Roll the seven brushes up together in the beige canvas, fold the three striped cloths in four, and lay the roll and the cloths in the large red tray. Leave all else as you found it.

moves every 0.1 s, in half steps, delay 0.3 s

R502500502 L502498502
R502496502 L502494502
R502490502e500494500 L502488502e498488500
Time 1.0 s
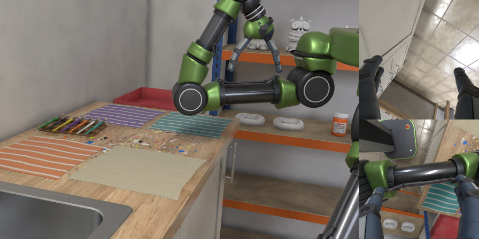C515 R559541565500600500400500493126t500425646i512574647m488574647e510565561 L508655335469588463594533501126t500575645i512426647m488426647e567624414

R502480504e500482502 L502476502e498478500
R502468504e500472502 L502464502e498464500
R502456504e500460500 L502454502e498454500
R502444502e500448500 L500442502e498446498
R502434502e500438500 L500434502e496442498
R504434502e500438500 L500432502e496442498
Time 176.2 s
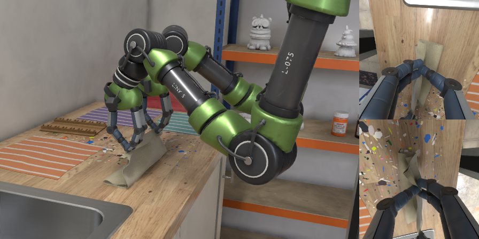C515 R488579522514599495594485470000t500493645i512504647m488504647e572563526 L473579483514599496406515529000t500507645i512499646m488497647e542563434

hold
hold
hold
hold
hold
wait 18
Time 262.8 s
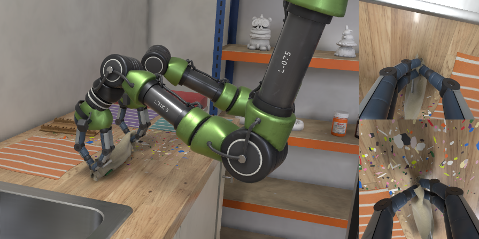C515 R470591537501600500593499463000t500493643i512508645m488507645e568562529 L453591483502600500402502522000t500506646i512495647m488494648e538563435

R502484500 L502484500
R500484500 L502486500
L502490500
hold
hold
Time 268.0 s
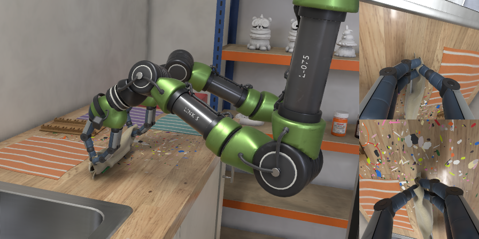C515 R471587537474596508590528466000t500493643i512508645m488507645e583565528 L454587482473596508407472523000t500506646i512495647m488494648e552565426

R526510492503498508500 L526510492503502510500
R526510492503498510500 L526510492503502510500
R526510492503500510500 L526510492503500510500
R526508492503500510500 L526510492503500510500
R526508492505500510500 L526508492503500508500
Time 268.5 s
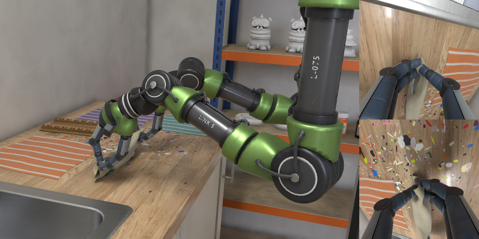C515 R476590535467594510588534468000t500493643i512508645m488507645e592565528 L459590481467594510409466524000t500506646i512495647m488495648e559565421

R526508492505498510500 L526508492503502508500
R528508492503498510500 L528508492503502510500
R528508492503498508500 L528506492503502510500
R526506492503498508500 L527506490503502510500
R526506492503498508500 L524504492503502508500
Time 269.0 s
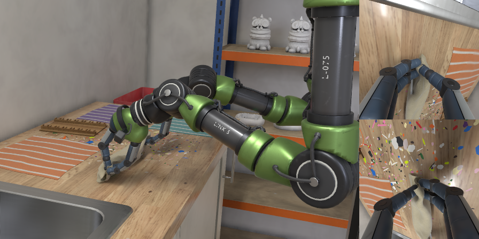C515 R480592534462591512586540469000t500493643i512508645m488507645e601564529 L463592480462592512411460523000t500506646i512495647m488495648e565564415

R522504493503500508500 L522506493503500508500
R520504493502500506500 L518504495
R514502495502500506500 L516502495500500506500
R510502497 L510500497
hold
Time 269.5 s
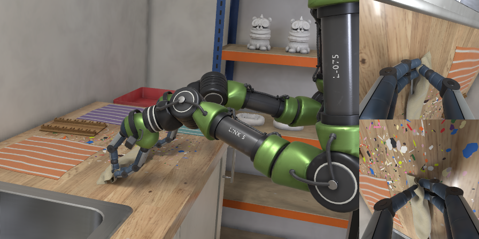C515 R485593533456589513584546471000t500493643i512508645m488507645e609563531 L468593478456589514414454523000t500506646i512495647m488495648e571563409

hold
hold
hold
hold
hold
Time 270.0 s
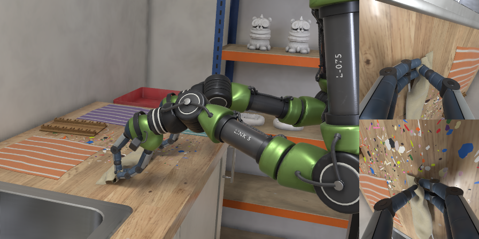C515 R486593532454588514583548471000t500493643i512508645m488507645e612562531 L470593478454588514415452523000t500506646i512495647m488495648e573562407

hold
R502498500498500494500 L502500500500500494500
R502498500497500488500 L502500500497500488500
R502498500495500482500 L502498500495498482500
R504498498492500476500 L504498498492498476500
R504498498490502471500 L504496498492498470500
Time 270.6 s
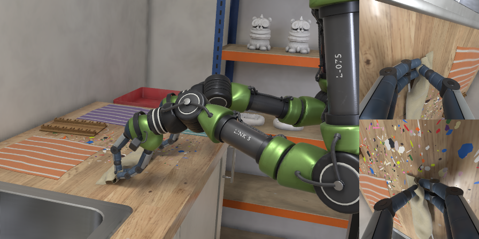C515 R487594532455588514583547471000t500493643i512508645m488507645e611562531 L470594478455588514415453524000t500506646i512495647m488495648e573562407

R504496498490502467500 L504498500490500467500
R502496498490502465500 L502498500490500465500
R502496500488502465500 L504498500489500463500
R502498498487500463500 L504496500489498463500
R504498500487500463500 L504496500489498463500
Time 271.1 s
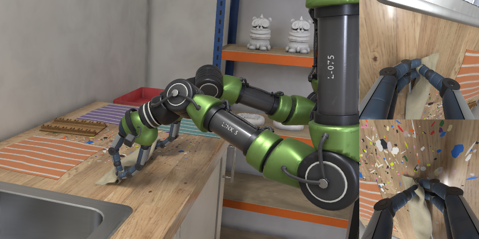C515 R487594532470595509590531468000t500493643i512508645m488507645e604564530 L470593477470595509408469524000t500506646i512495647m488495648e567564413

R504498498489500463500 L502498500487500463500
R502498500490500465500 L502498500487500463500
R502500500490500465500 L502500500488500465500
R500500500487500463500 L502502498490500465500
R502502500487500463500 L502504498490500465500
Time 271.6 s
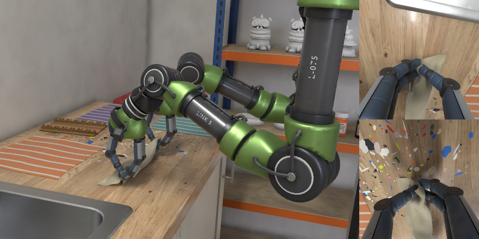C515 R488594532493600502594507466000t500493643i512508645m488507645e589565528 L471594477493600502403493525000t500506646i512495647m488495648e556565423

R500502500490500465500 L502504500490500465500
R502502500490500469500 L500502500490500467500
R502502500492500472500 L502502500490500471500
R502502500493500478500 L502502500493500478500
R502502500495500482500 L502502500495500484500
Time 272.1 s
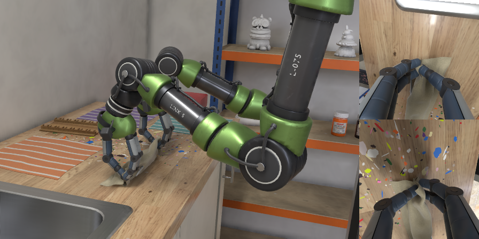C515 R489594532522597493591477467000t500493643i512508645m488507645e575564528 L472594477521597494406522524000t500506646i512495647m488494648e544564431

L502500500497500490500
hold
hold
hold
Lt500485492m500513494
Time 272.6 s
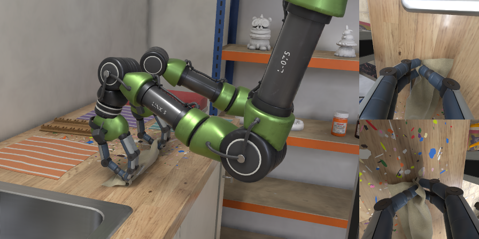C515 R489595531536593489587462468000t500493643i512508645m488507645e566562529 L472595477536593489410538523000t500506646i512495647m488494648e537562435

Rt500500499i500500499m500500499 Lt500493495i500505497m500506496
Rt500489502i500510501m500510501 Lt500508498i500491499m500491498
Rt500482503i500516502m500517502 Lt500515499i500483499m500482499
Rt500482503i500516502m500517502 Lt500521500i500479500m500480500
Lt500515501i500485501
Rm500505500 Lm500493500
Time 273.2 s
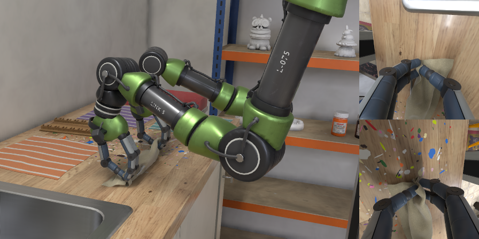C515 R489595531537592489586461468001t500491643i512510645m488508645e566562529 L472595477537592489411539523000t500507645i512494646m488494646e537562435

Li500498500m500498500
hold
hold
hold
hold
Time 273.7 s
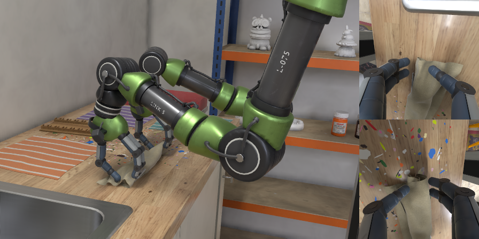C515 R489595531537592489586461468034t500474646i512525647m488525647e566562529 L472595477537592489411539523034t500526645i512475647m488475646e537562435

R502494498500500502500 L502494498500500502500
R500488498 L500488498500500504500
R500478500502500506500 L500476500502500506500
R498468500503500510500 L498466500503500510500
R494462502505500516500 L494462502505500514500
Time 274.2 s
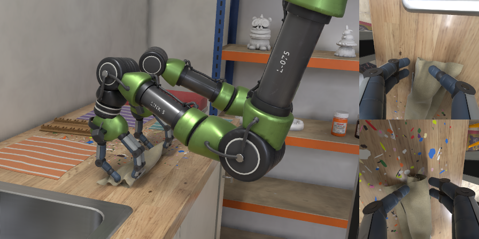C515 R489595531537592489587461468034t500474646i512525647m488525646e566562529 L472595477537592489411539523034t500526645i512475646m488475646e537562435

R490460503505500520500 L490462505505500520500
R482466499508500524500 L485468511508502524500
R474474498508498526500 L479476517508502526500
R468484494508498526500 L476482524508502526500
R463488492508498524500 L476488528508502524500
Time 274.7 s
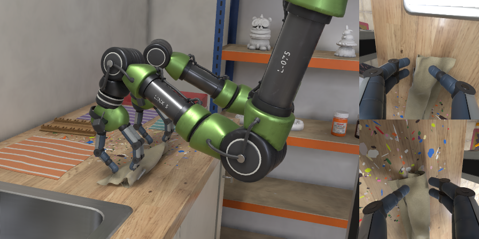C515 R488589532530595491589469467034t500474646i512525647m488525646e567562529 L471589477530595491408531523034t500526645i512475646m488475646e538562435

R461492491505498522500 L474490530507502522500
R461494491505498520500 L474494530507502520500
R461496489505500518500 L474496530507500518500
R463496488505500516500 L476496530505500516500
R471498490505500512500 L482496523505500512500
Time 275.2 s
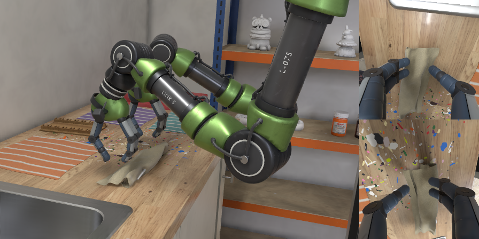C515 R481586531515599496593485467034t500474646i512525647m488525646e569563528 L466586482514599495405515526034t500526645i512475646m488475646e539563435

R480498493503498510500 L487498517503500508500
L495500508502500506500
L498500504
hold
hold
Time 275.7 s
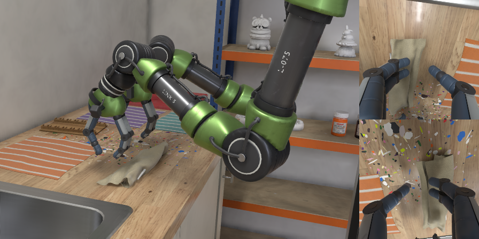C515 R473585529503600499594497467034t500474646i512525647m488525646e567562527 L460585488503600499404503527034t500526645i512475646m488475646e539563436

hold
R506502502t500505500i500495500m500495500 L504500496t500499500
R512504503500502500500 L507504489t500495499i500503499m500503499
R518506505t500505500i500495500 L511506483t500497500i500503500m500503500
R522508507t500505500i500495500m500495500 L513508479t500497500i500502500
R524512506t500502500i500499500m500499500 L512512477t500493498i500505499m500506499
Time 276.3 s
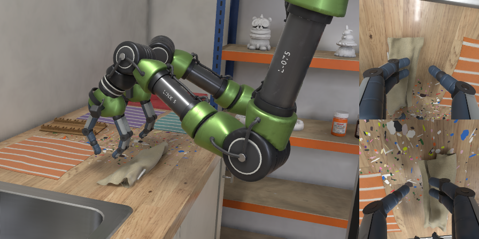C515 R472585529502600499595498468033t500474646i512525647m488524646e568562527 L460585488502600500404502527034t500526645i512475646m488475646e539563436

R527516508t500506498i500495499m500496499 L514516475500498500500t500499500i500501500m500501500
R525522508500502500500t500502500i500498500m500499500 L512520475t500495498i500504499m500504499
R523524509t500506498i500495499m500495499 L512524477t500502501i500500501m500500501
R518528505500502500500t500501500i500499500m500499500 L511528483500498500500t500498500i500502500m500502500
R514532503t500505498i500495499m500495499 L507532489t500494499i500504499m500505499
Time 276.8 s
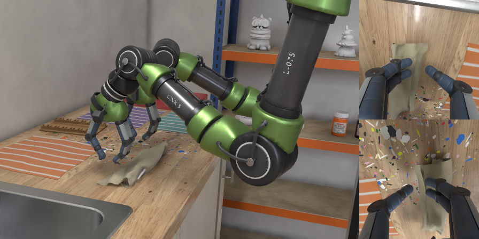C515 R476587530502600499594498467021t500481645i512519647m488519646e572563528 L462587484502600500404502526023t500519644i512479646m488480646e542564433

R508532501t500497501i500501500m500501500 L506532494t500502501i500499500m500499500
R504530500m500501501 L502532496
R502528500 L502528498m500497501
R502524500 L502524500i500499501
R502520500 L502520500
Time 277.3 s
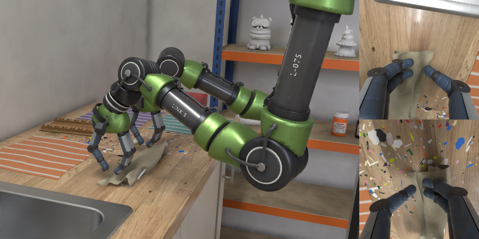C515 R479593532502600499594498466011t500486644i512514646m488514646e577564528 L463593481502600500403502525017t500516644i512482645m488483646e546564430

R502516500 L502514500
R502514500 L502512500
Rm500503501
hold
Rm500506502 Lm500499501
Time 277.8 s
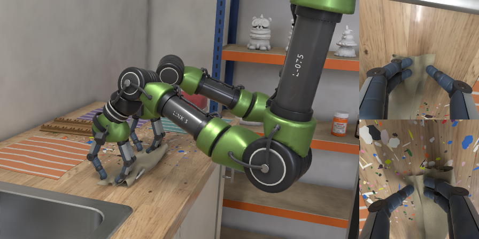C515 R479598532502600499594498466016t500482645i512516646m488514646e578564528 L463598481502600500403502525024t500521645i512479647m488480646e548564429

Rm500506502
Rm500506502 Lm500498501
Rm500505502
Rt500500501i500500501m500505502 Lt500501500
hold
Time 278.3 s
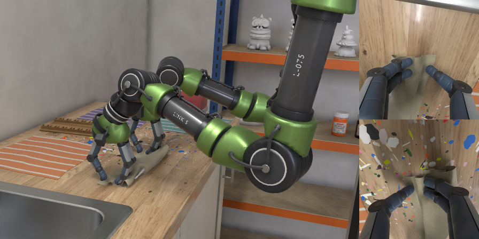C515 R479599532502600499594498466016t500482645i512516646m488515646e578564528 L463599481502600500403502525024t500521645i512480647m488480646e548564429

Lm500498501
hold
Lt500501501
Rm500502501
Lm500497501
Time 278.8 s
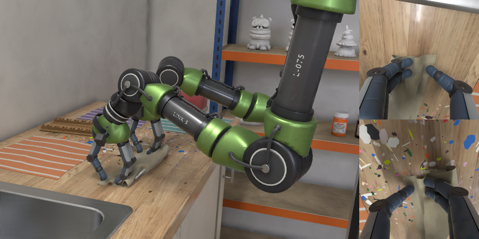C515 R479599532502600499594498466017t500483646i512517647m488518647e579564528 L463599481502600500403502525024t500521645i512480647m488480646e548564429

hold
Rt500499500
Rt500503500i500496500m500498500 Lt500498500i500503500m500501501
Rt500505500i500494500m500494500 Lt500495500i500505500m500504500
Rt500505500 Lt500495500i500505500m500505500
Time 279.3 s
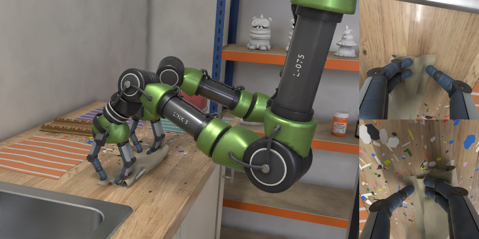C515 R479599532502600499594498466017t500483646i512517647m488518647e579564528 L463599481502600500403502525024t500521646i512480647m488480646e548564429

Rt500505500i500494500m500494500 Lt500495500i500505500m500505500
R502504500t500505500i500494500m500494500 Lt500495500i500505500m500505500
Rt500505500i500494500m500494500 Lt500495500i500505500m500504500
Rt500505500i500494500m500494500 Lt500495500i500505500m500504500
Rt500505500i500495500m500494500 Lt500495500i500505500m500504500
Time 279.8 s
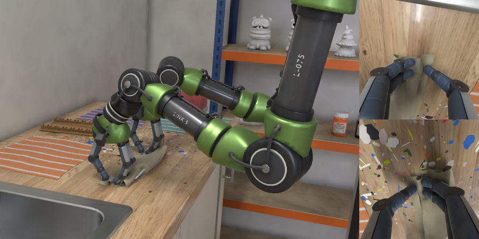C515 R480599532502600499594498466006t500488645i512511647m488512647e579564528 L463599481502600500403502525015t500516645i512485647m488484646e548564429

Rt500505500i500494500m500494500 Lt500495500i500505500m500504500
Rt500502499i500498499m500498499 Lt500495500i500505500m500504500
Rt500506498i500494498m500495498 Lt500495500i500505500m500504500
Rt500510495i500491496m500493496 Lt500495500i500505500m500505500
Rt500511495i500490496m500492496 Lt500499500i500506500m500505500
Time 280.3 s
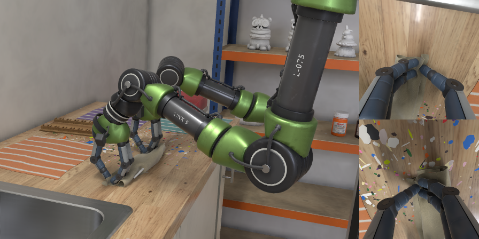C515 R480599532502600499594498466000t500493646i512506648m488505647e579564528 L463599481502600500403502525003t500510645i512491647m488489646e548564429

Li500507499m500506499
Rm500492497 Lt500494498i500505498m500504499
Lt500490496i500506496m500506497
Lt500487495i500508496m500507497
L502506498
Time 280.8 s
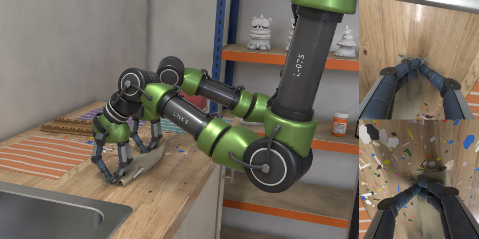C515 R480599532502600499594498466000t500494646i512505647m488503647e578564528 L463598481502600500403502525000t500508647i512495648m488491647e547564429

hold
hold
hold
hold
R502502500t500514494i500488495m500489495 L502504498t500485492i500512494m500511495
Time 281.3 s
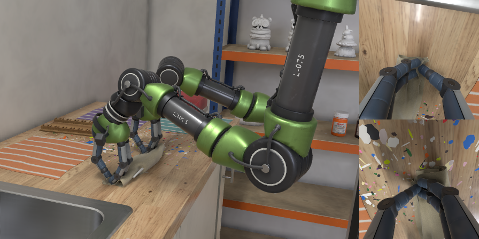C515 R479599532502600499594498466000t500494646i512505647m488503647e578564528 L463598481502600500403502525000t500506646i512494648m488491647e547564429

R502498500t500518491i500484493m500486493 L502500498t500481490i500516493m500514494
R502492500500500502500 L502494498500500502500i500516492
R502486500502500504500 L504486498500500504500t500481490m500514494
R504480500502500506500t500516491 L504480498
R504476498 L504476500500500504500
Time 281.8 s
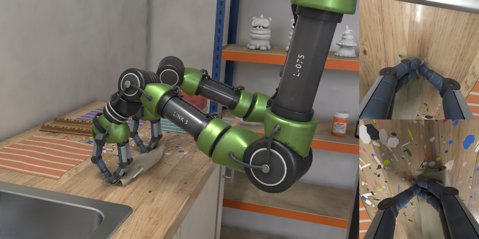C515 R480599532502600499594498466000t500494646i512505647m488503647e578564528 L463598481502600500403502525000t500506646i512494647m488492647e547564429

R506474498500500504500 L506474500500500504500
R506476498500500504500 L506476500500500504500
R508476497 L508476497502500504500
R510476497502500504500 L508476497502500504500
R510478497502500504500t500497501i500502500m500502500 L510476497502500504500
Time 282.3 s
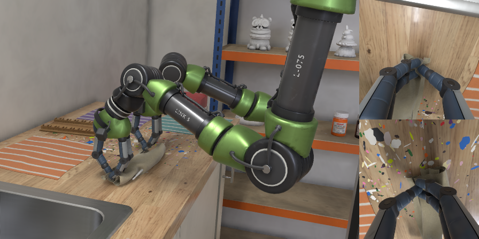C515 R480595532499600500594501466000t500498644i512502646m488502646e579564528 L463595481499600500403499525000t500506646i512494647m488493646e548565428

R512478495 L510478497500500504500
R510482497500500504500t500499501 L510482497500500504500
R508486497t500506498i500495498m500496498 L508486497
Rt500504498i500497498m500497498 L506492498
Rt500500499i500499500m500499500
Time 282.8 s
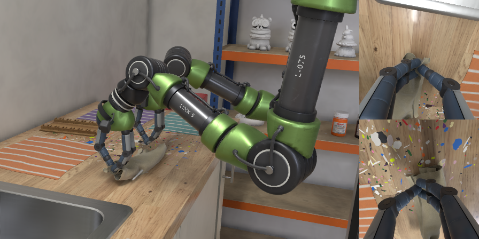C515 R481590531496600501594504466000t500495645i512504647m488503647e581565528 L465590481497600501403496525000t500506646i512494647m488493646e549565428

Rt500499500
Rt500501500i500499500m500499500
Ri500498499
Rt500501500i500499499
hold
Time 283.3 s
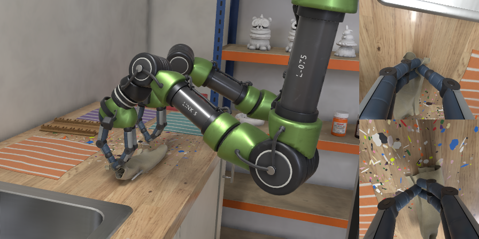C515 R482589531495600501594505466000t500496645i512504647m488504647e582565528 L465589480495600501403495525000t500506646i512495647m488493646e550565427

hold
hold
hold
hold
hold
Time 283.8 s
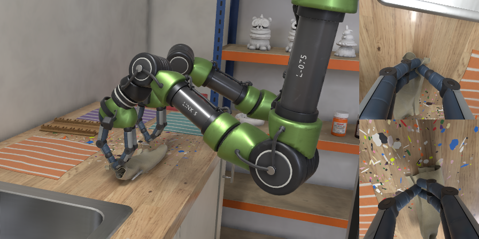C515 R482589531495600501594505466000t500495645i512504647m488504647e582565528 L466589480495600501403495525000t500506646i512495647m488493646e550565427

hold
hold
hold
hold
hold
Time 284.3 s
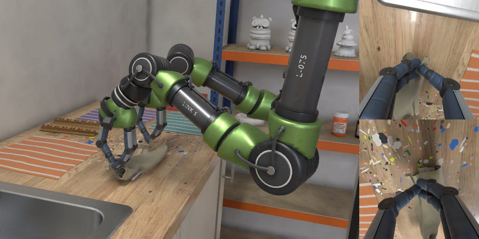C515 R482589531495600501594505466000t500495645i512504647m488504647e582565528 L465589480495600501403495525000t500506646i512495647m488493646e550565427

hold
hold
hold
hold
hold
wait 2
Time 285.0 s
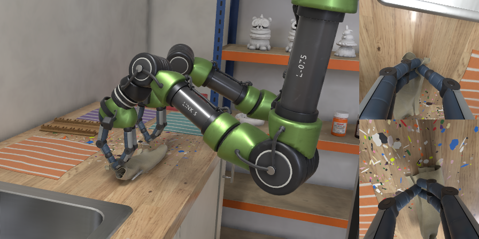C515 R482589531495600501594505466000t500495645i512504647m488504647e582565528 L465589480495600501403495525000t500506646i512495647m488493646e550565427

hold
hold
hold
hold
hold
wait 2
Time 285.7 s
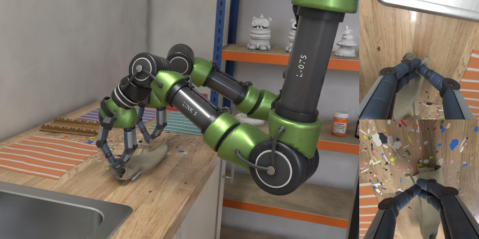C515 R482589531495600501594505466000t500495645i512504647m488504647e582565528 L465589480495600501403495525000t500506646i512495647m488493646e550565427

hold
hold
hold
hold
hold
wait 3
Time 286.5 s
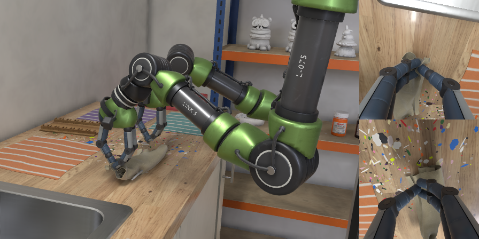C515 R482589531495600501594505466000t500495645i512504647m488504647e582565528 L465589480495600501403495525000t500506646i512495647m488493646e550565427

hold
hold
hold
hold
hold
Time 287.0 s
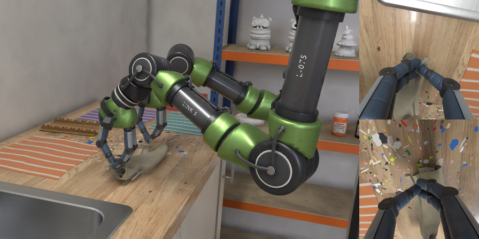C515 R482589531495600501594505466000t500495645i512504647m488504647e582565528 L465589480495600501403495525000t500506646i512495647m488493646e550565427

hold
hold
hold
hold
hold
hold
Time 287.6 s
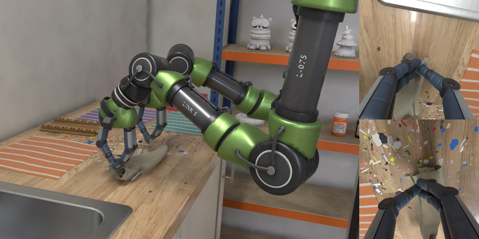C515 R482589531495600501594505466000t500495645i512504647m488504647e582565528 L465589480495600501403495525000t500506646i512495647m488493646e550565427

hold
hold
hold
hold
hold
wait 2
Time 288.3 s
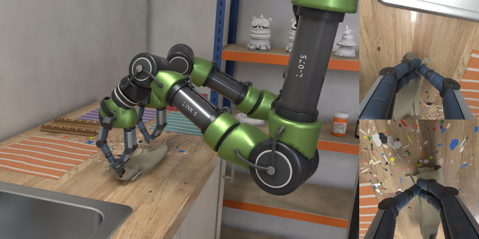C515 R482589531495600501594505466000t500495645i512504647m488504647e582565528 L465589480495600501403495525000t500506646i512495647m488493646e550565427

hold
hold
hold
hold
hold
hold
